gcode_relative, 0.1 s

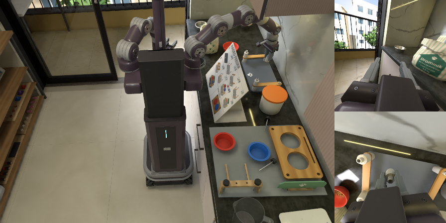R 239 -708 118, 4 -11 -99, -93 -37 0, 25. L 526 -76 78, 87 -49 0, -49 -87 -1, 56. Base. Camera -1147 -28 1260, 64 1 -77, -3 -100 -4

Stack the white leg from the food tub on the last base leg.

T1 G91 G1 X-15.3 Y-2.6 Z1.3 A0.1 B-0.1 C-0.6 S15.8
